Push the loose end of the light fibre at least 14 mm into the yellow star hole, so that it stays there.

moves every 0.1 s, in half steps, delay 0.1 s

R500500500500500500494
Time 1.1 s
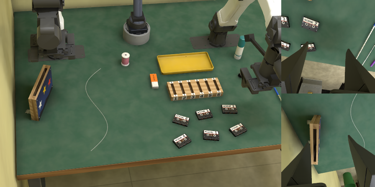C548 R450750508500600500598500518075 L606763498499600499598501519075

R508502490498488501500
R521504473497466502493
R534508453496446505500
R544514442500430507494
R549518436505422511500
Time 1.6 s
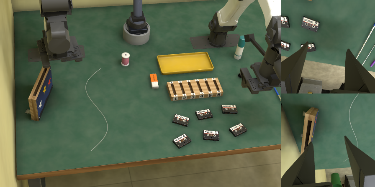C548 R454752502498600499591502541056 L606763498499600499598501519075

R551520435508416516493
R548520434507418519500
R547522432507418522494
R547524432508418524500
R546526434508418528493
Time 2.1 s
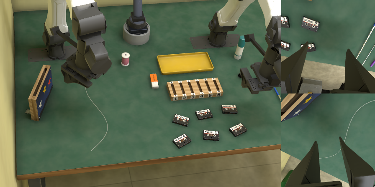C548 R466757485483599499541508591043 L606763498499600499598501519075

R547528432511418529500
R548530434512420530494
R548532434509420530500
R546534434503420527500
R546538434495418522500
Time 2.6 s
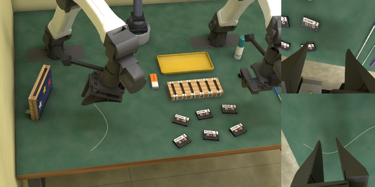C548 R476763472465593490482504598030 L606763498499600499598501519075

R546546434491416520500
R544552439489418516500
R540554444487420513500
R530552458488434510500
R521548473491452508500
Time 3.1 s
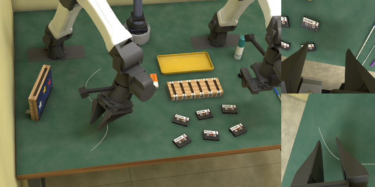C548 R487776457471586459423504563030 L606763498499600499598501519075

R510534486494474506500
R503518493497488502500
R501504497
hold
R501498497498500501488
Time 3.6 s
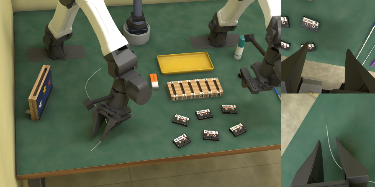C548 R488781455474585454416503553030 L606763498499600499598501519075

R502508499500498500500
R504526502500496500500
R506534506500494500500
R505532504
R503524501
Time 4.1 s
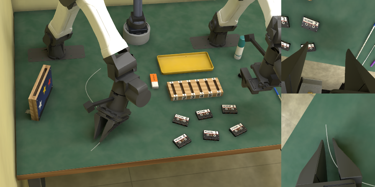C548 R489786456475584453414503552018 L606763498499600499598501519075

R502518499
R503516501
R503514501
R503514501
hold
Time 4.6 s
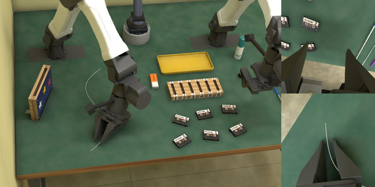C548 R488788456474584452414503552018 L606763498499600499598501519075

hold
R506512501505498497500
R506510501506498498497
hold
R506510501503498498497
hold
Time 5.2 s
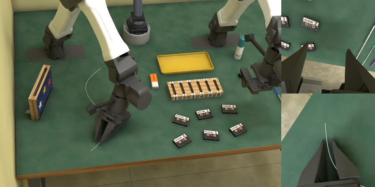C548 R488788456472584453414501552012 L606763498499600499598501519075

R507510500502498496497
hold
R507510500504498495497
hold
R507510500504498495497
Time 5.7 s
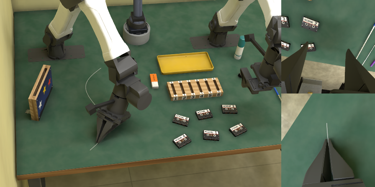C548 R488788456472584453414501552003 L606763498499600499598501519075

hold
hold
hold
hold
hold
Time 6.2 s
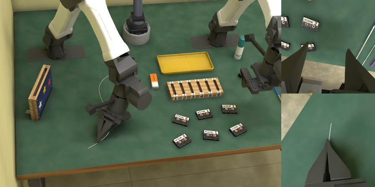C548 R488788456472584453414501552000 L606763498499600499598501519075

R500494507501510497500
R492476517498522497500
R480466532496534500500
R466462543493540504500
R458464550492544505500
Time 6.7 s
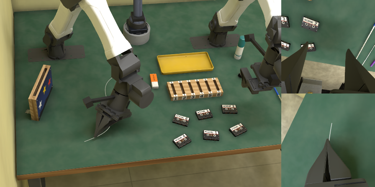C548 R485783461464583457425502567000 L606763498499600499598501519075

R453468553492544505500
R451474554492544505500
R451476554492544505500
R451478554491544508500
R450480555493544507500
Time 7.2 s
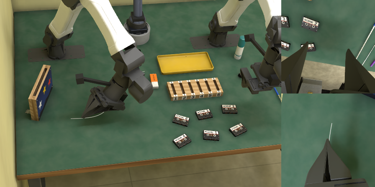C548 R474777474446578469454503588000 L606763498499600499598501519075

R450484555494542509500
R451486557494540509500
R447488559497530507500
R446490557499518503500
R452494547
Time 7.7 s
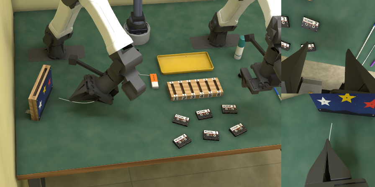C548 R463775485436574481478505597000 L606763498499600499598501519075

R462496533500504500500
R478500518
hold
hold
hold
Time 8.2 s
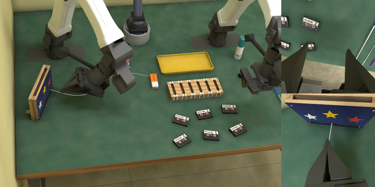C548 R457774491435574483480504598000 L606763498499600499598501519075

R494498499498488494500
R489496497499476491500
R486496497499478491500
R491498496
hold
hold
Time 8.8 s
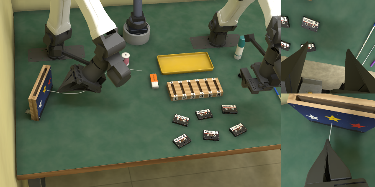C548 R455773491441577476469506595000 L606763498499600499598501519075

hold
R494498499
R490496499
hold
hold
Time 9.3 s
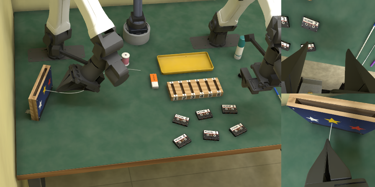C548 R453773491441577476469506595000 L606763498499600499598501519075

hold
R496498498
R492498498
R490500499
R488500500500500500500
R486500500501506502500
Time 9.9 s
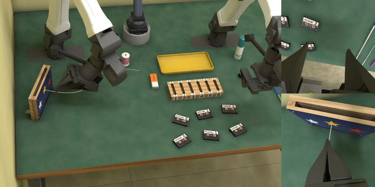C548 R452773491441577476469506595000 L606763498499600499598501519075

R485500498500510504500
R486502497500514507500
R488500496500514507500
R488500496500514504500
R489498497500510504500
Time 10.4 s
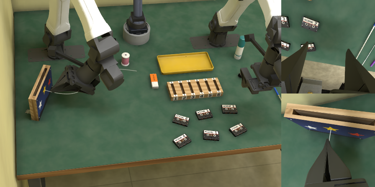C548 R449773491437575482478504597000 L606763498499600499598501519075

R493498500
R494498502
hold
hold
hold
R495496503501502502510
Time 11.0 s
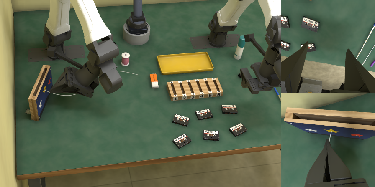C548 R448774491436575484481504598000 L606763498499600499598501519075

R494496502501502502507
hold
hold
R497496502
R497492502
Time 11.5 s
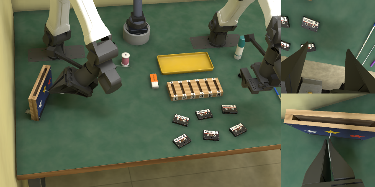C548 R448773491436575485481504598004 L606763498499600499598501519075

R497484502501500502510
R497474502502498499500
R500462500504494495511
R506452501504490488500
R509444504508486483510
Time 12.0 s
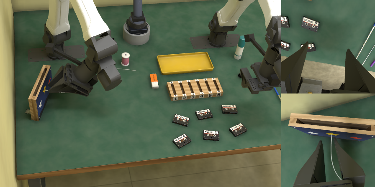C548 R448768491438576484479504598025 L606763498499600499598501519075

R512440504511484479500
R515442505512486481510
R518450505511488484500
R513464506507490489500
hold
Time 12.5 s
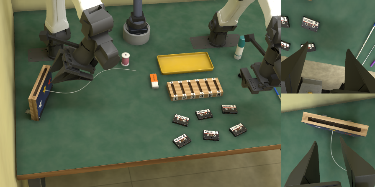C548 R451756491451585483469501595045 L606763498499600499598501519075

hold
R501498502502500499500
hold
hold
R497518502499510506497
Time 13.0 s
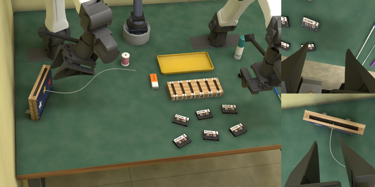C548 R451754492452586483468501595045 L606763498499600499598501519075

R493536500496522512496
R490546499493532516500
R492548498492534517497
R493548500495532518500
R493548500495532518497
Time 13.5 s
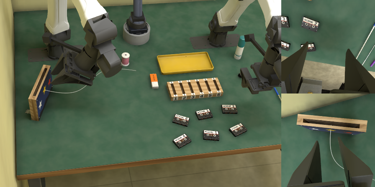C548 R450763492442581491487502599038 L606763498499600499598501519075

R494548499495528515500
R496546498496522512497
R496538498
R498530497498506504497
R499516498
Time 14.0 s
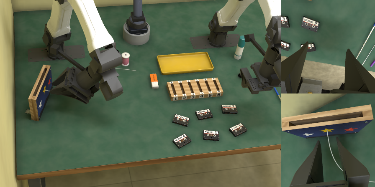C548 R449773492434575500504503600029 L606763498499600499598501519075

R499508498498502501497
hold
R499502498498500501497
hold
R500502500498500501497
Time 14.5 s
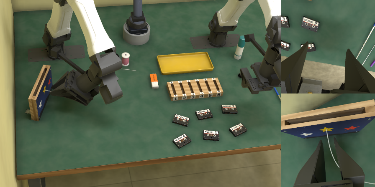C548 R449774492434575501505503600023 L606763498499600499598501519075

hold
R499500498498500501497
hold
R501500497498500501497
hold
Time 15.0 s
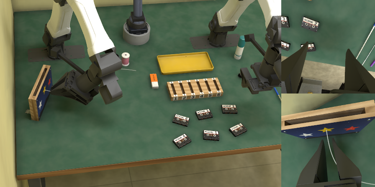C548 R449774492433574500504503600017 L606763498499600499598501519075

R501500497500500500497
hold
R500500500500500500497
R500500500
R500500500500500500497
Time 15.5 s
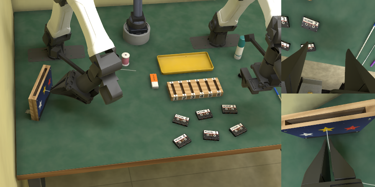C548 R449774492433575500505504600005 L606763498499600499598501519075

hold
hold
hold
R497502499502506506500
R494502499502514511500
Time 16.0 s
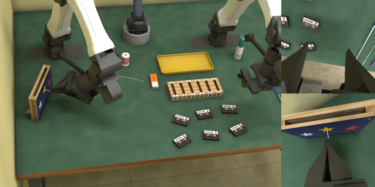C548 R449774492433574501505504600000 L606763498499600499598501519075

R490502499501516513500
R490502499500514512500
hold
R495498503
R495496503502502503500
